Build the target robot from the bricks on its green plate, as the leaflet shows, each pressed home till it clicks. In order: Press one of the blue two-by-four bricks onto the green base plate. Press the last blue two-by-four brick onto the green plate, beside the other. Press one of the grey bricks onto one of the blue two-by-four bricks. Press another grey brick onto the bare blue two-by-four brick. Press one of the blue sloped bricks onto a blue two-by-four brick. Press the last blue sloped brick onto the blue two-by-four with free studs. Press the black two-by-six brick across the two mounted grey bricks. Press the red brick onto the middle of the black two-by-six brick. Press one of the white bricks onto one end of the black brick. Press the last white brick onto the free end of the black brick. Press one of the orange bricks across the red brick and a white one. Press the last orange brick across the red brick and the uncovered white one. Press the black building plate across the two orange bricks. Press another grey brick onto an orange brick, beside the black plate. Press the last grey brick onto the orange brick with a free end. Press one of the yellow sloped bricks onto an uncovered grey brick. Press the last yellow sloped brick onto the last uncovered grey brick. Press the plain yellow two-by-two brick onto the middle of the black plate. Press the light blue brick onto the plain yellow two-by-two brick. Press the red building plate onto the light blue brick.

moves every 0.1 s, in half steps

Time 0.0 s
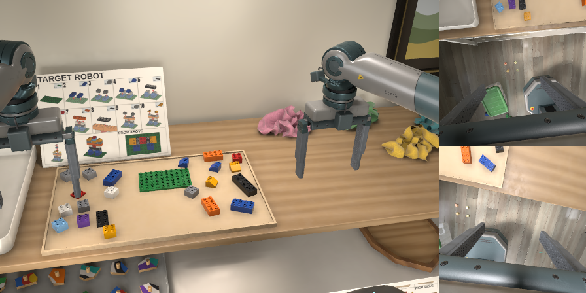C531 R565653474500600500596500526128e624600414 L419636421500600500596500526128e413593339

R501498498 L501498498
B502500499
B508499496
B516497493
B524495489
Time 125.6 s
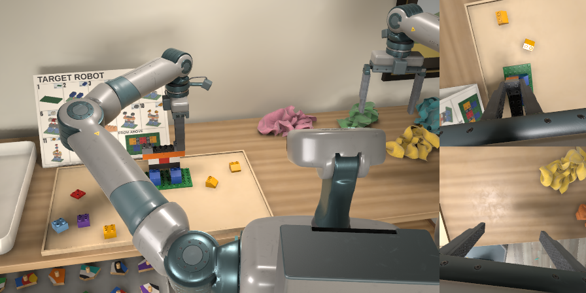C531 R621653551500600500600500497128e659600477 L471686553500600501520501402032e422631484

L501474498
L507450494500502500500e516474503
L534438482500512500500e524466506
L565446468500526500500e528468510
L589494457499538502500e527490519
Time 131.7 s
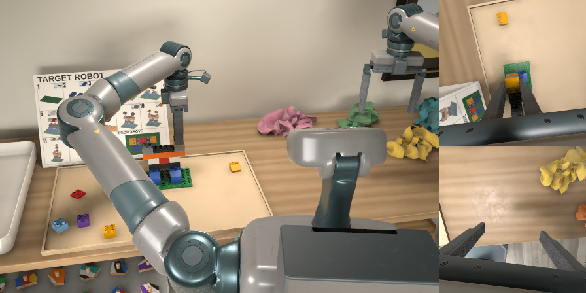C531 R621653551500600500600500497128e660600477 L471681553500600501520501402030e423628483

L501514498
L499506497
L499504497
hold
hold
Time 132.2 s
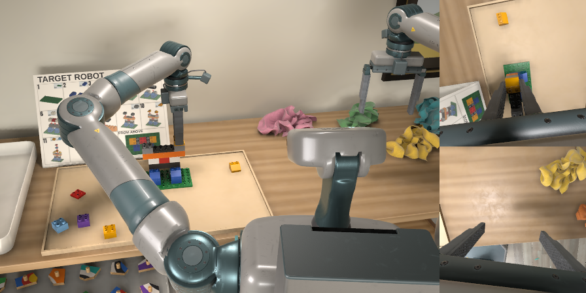C531 R621653551500600500600500497128e660600477 L470681553500600501520501402030e423628483

L501502498500500500516
L501496498
L501472498
L503448497500496500500
L517438501500478500500
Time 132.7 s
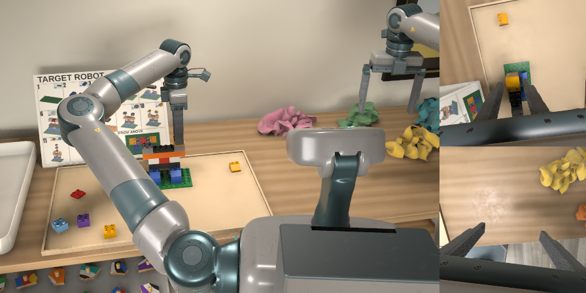C531 R621653551500600500600500497128e660600476 L470679553500600501520501402046e424627483

L534442507500458500500
L561462512500440500500e554466526
L580486518500428500500e562470532
L590516518500424500500e563482537
L588538519500422500500e559494539
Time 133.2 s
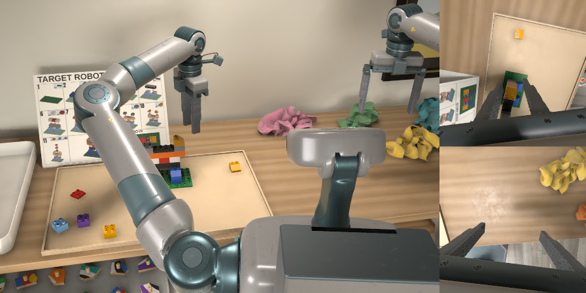C531 R621653551500600500600500497128e660600476 L482672556500600500556500417046e433620487

L582556517501422498500e551504538
L578564517501422498500
L574570515501422498500
L574570515501422498500
L574570515501422498500
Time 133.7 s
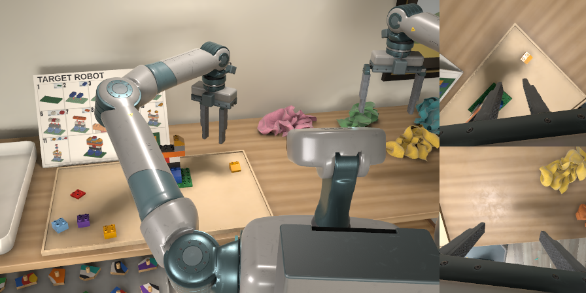C531 R621653551500600500600500497128e660600476 L498685559500600500591500460046e443622495

L574570515501422498500e556514536
L572572515501422498500
L567574512500424500500
L551568509500434500500
L531558505501446498500
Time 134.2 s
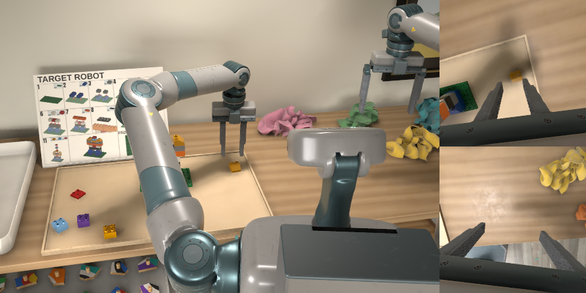C531 R621653551500600500600500497128e660600476 L512700563499600500599501512046e454625501

L514538502501466498500
hold
L501504498
hold
hold
hold
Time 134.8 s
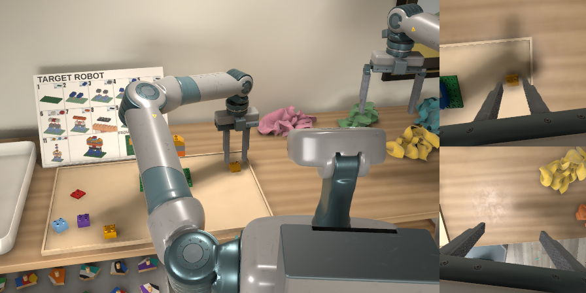C531 R621653551500600500600500497128e660600476 L514705563500600500596500527046e455627503

hold
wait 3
L498520499
L496538498502502501494e503516508
L496542498
L498530499500502500494
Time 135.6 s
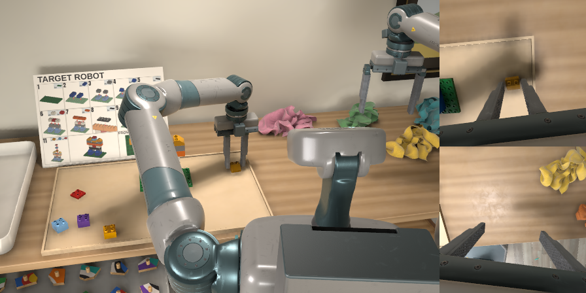C531 R621653551500600500600500497128e660600476 L514710563500600500597500526034e454629503

L499514497500500500500
L499504497500500500466
hold
L498496499
L500482500
L496464498500502500500
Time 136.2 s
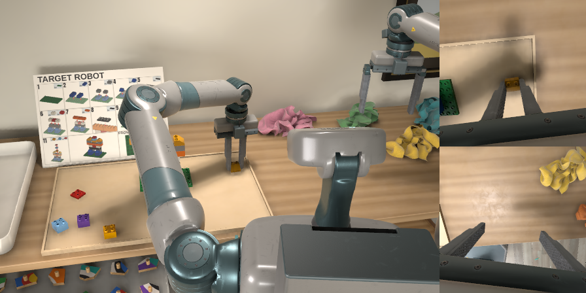C531 R621653551500600500600500497128e660600476 L514711563500600500597500526030e454629503

L485436493500520500500
L465414489500540500500
L441400485500558500500e461470470
L419396479500568500500e450470465
L408394476499572502500e443472457
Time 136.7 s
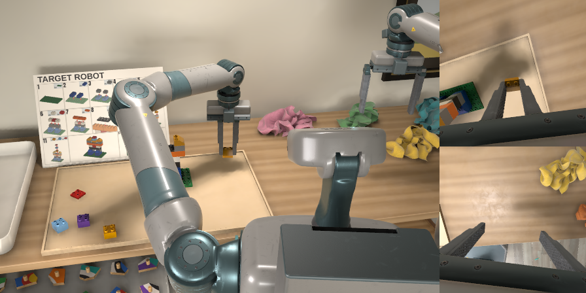C531 R621653551500600500600500497128e660600476 L506695562500600500600500499030e448624498

L402394474499574502500e443476457
L401396476499574502500e446480459
L400398475499576502500e451482458
L391412474499576502500e447490457
L384428470499576502500e443498457
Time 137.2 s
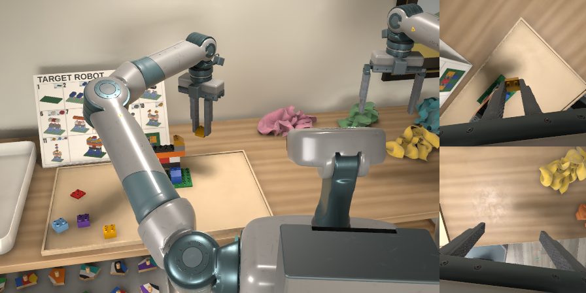C531 R621653551500600500600500497128e660600476 L485674557500600500585500448030e436619488

L372454467499574502500e433512455
L366476467499574502500e429522453
L362496467499574502500e426532450
L363508468500574500500e428536450
L381526471499572502500
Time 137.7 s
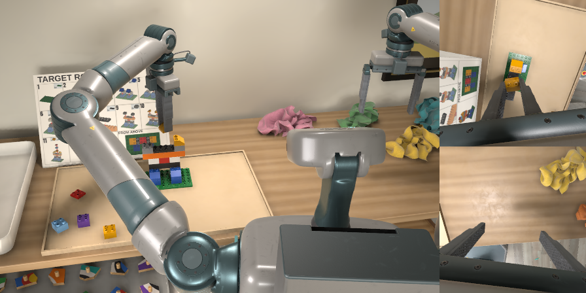C531 R621653551500600500600500497128e660600476 L458669551500600500548500412030e420623477

L406540476499564502500
L444546484499544502500
L474542490
L493526497
L499512497
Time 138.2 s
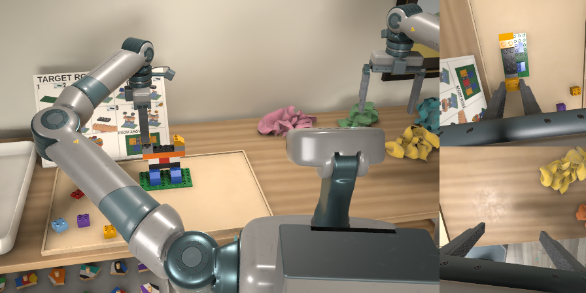C531 R621653551500600500600500497128e660600476 L446678548500600500520500402030e412630473

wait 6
L503498497
hold
hold
L503496499
hold
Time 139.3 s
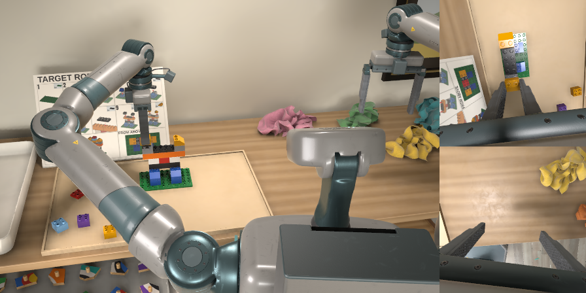C531 R621653551500600500600500497128e660600476 L446678548500600500520500402030e412631472

hold
L503502499502502501500
L504508500502504501500
L506510501
L507510503
L506506501
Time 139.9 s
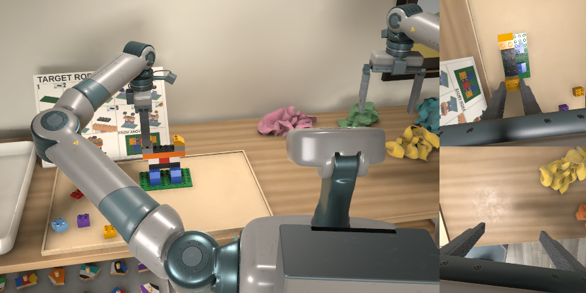C531 R621653551500600500600500497128e660600476 L447680548500600500519500402030e412631473

L506502496
L502500495
L498502495
L497514497
L498524499
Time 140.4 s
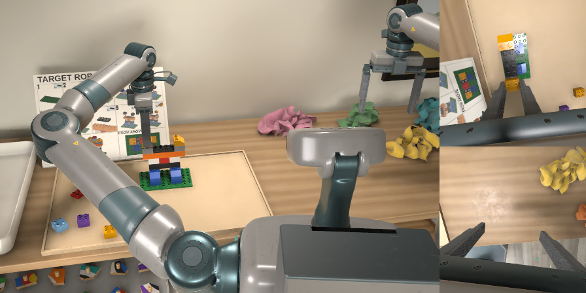C531 R621653551500600500600500497128e660600476 L447681548500600501518501402030e412632473

L500524500
L500520500
L500510500
L500502500
L500500500
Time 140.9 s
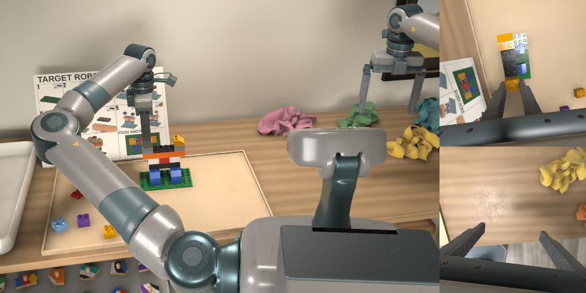C531 R621653551500600500600500497128e660600477 L447681548500600500518500402030e412632473

hold
hold
L501498498500500500516e504494502
L501492498
L501472498
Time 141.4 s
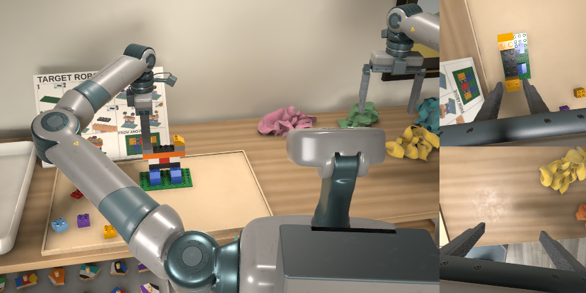C531 R621653551500600500600500497128e660600477 L447681548500600500518500402046e412632473

L501450494502504501500
L494438469502522501500
L486442439500544500500
L476472402500562500500e451508434
L469504379500572500500
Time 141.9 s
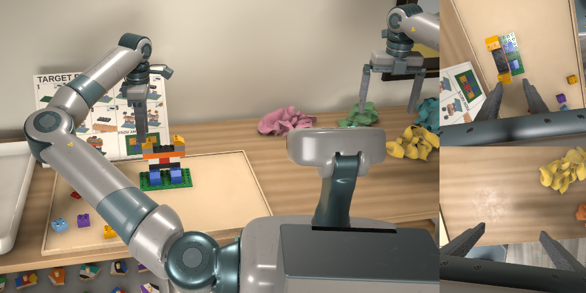C531 R621653551500600500600500497128e660600476 L445672541500600501499501400046e409630468

L464538366499578502500
L464558364497580501500
L466570365497580501500
L468574365498580499500
L466576365498580499500
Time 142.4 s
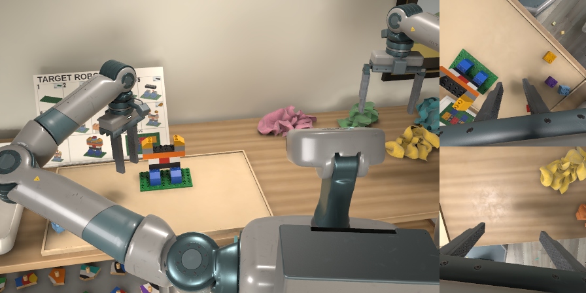C531 R621653551500600500600500497128e660600477 L438681517499600501451501413046e393643447

L466576365498580499500
L468576365497580501500
L470576371497578501500
L476576397497570501500
L483570429498556499500
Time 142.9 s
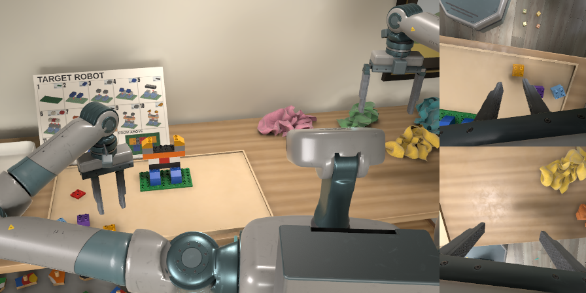C531 R621653551500600500600500497128e659600477 L431699488499600501410500456046e385660422

L493548462498536499500
hold
hold
L502500496
hold
hold
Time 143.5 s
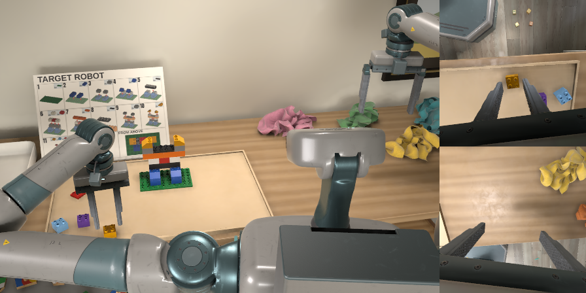C531 R621653551500600500600500497128e659600477 L430705484500600500404500471046e385664416

L502520496
L502538496497500501494
L502542496
L501528498500500500488
L503512499
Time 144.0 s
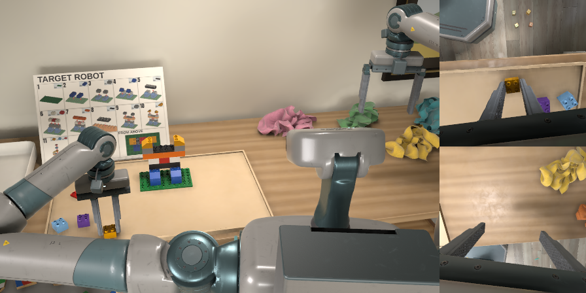C531 R621653551500600500600500497128e659600477 L430711483500600499404500471034e384665415

L503504499500500500466
hold
L501496498
L501482498
L503462503502498501500
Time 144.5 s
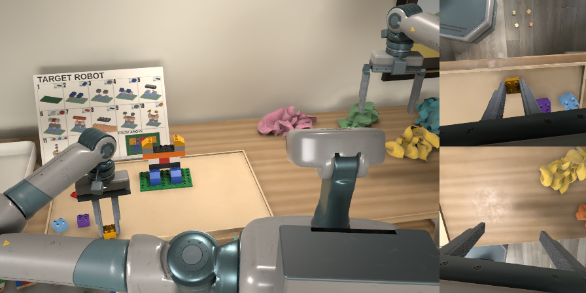C531 R621653551500600500600500497128e659600477 L430711483500600499404500471030e384665415

L512436523502480501500
L523418547500458500500
L537410580500440500500e518430602
L548410604500430500500e528414620
L552412619502426501500e540406627
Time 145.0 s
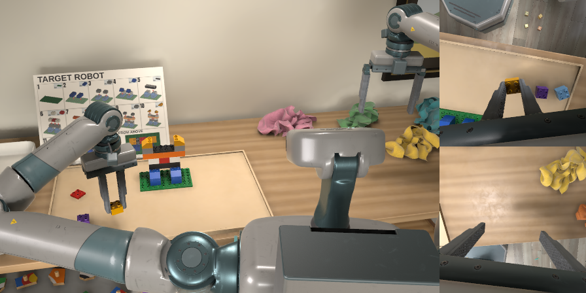C531 R621653551500600500600500497128e659600477 L434696494500600499416500446030e387655430

L554414625502424501500e550408628
L556416626502422501500e560410625
L557418628502422501500e567414620
L559416629502422501500e576416615
L559418629504424502500e584422612
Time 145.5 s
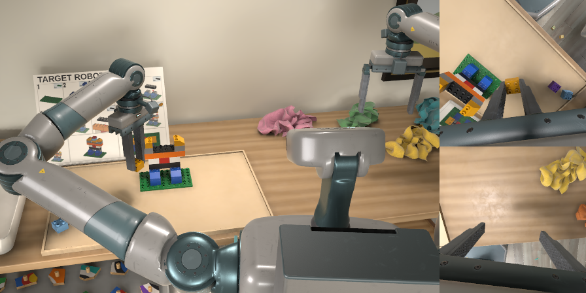C531 R621653551500600500600500497128e659600477 L445679521500600498457499410030e399637455

L560428632504424502500e594428610
L559444633504424502500e598440605
L554480620502428501500e588460592
L543518600502436501500
L527556562502456501500
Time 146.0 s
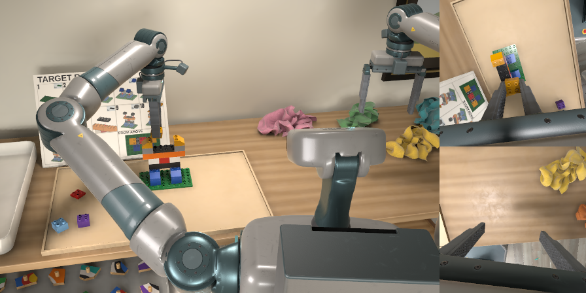C531 R621653551500600500600500497128e659600476 L457671546500600499508499400030e417625475

L512574532
L503562508
hold
hold
hold
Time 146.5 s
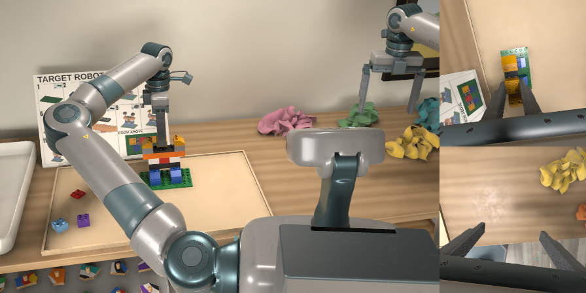C531 R621653551500600500600500497128e660600476 L458681550500600500518500402030e417629478

L501500498
hold
hold
hold
L499498497
hold
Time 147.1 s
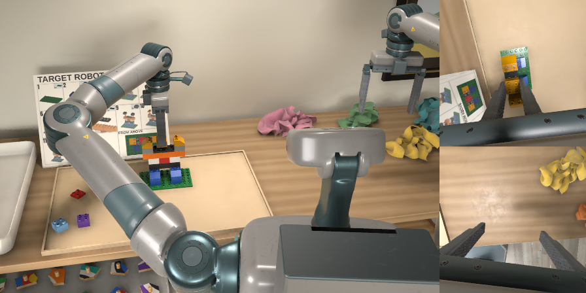C531 R621653551500600500600500497128e660600476 L458681550500600499518499402030e417629478

hold
L501498498
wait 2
L505502498502498501500
L507508499
L509512500
L508510501
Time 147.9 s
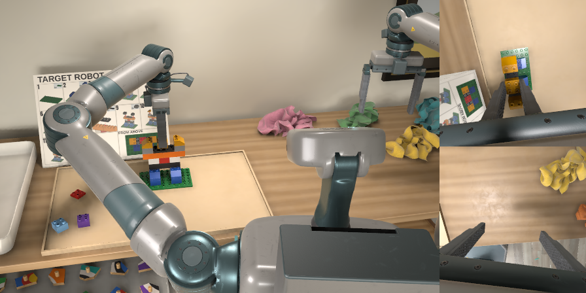C531 R621653551500600500600500497128e660600476 L459683551500600500519500402030e417630478

L507506499
L506502496
L502502495
L498504495
L496516498
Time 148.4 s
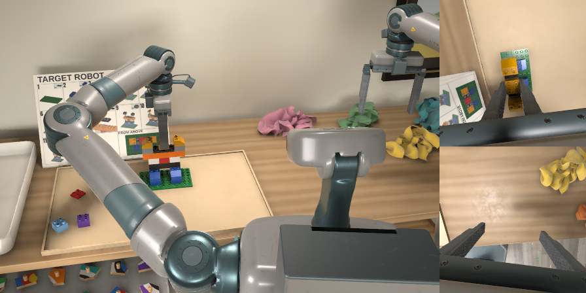C531 R621653551500600500600500497128e660600476 L459683550500600500519500402030e417630478

L496526498
L498528499
hold
L498520499e500502500
L498514499
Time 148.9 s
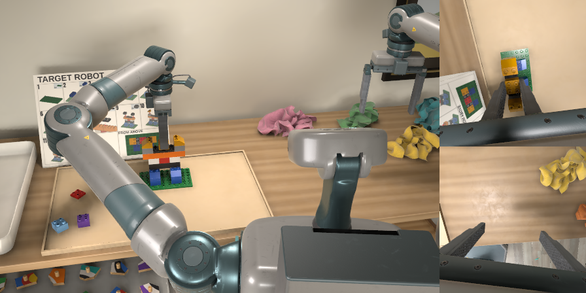C531 R621653551500600500600500497128e659600477 L459683550499600501519501402030e417630478

L496512498
hold
hold
L498506499
L499500497
hold
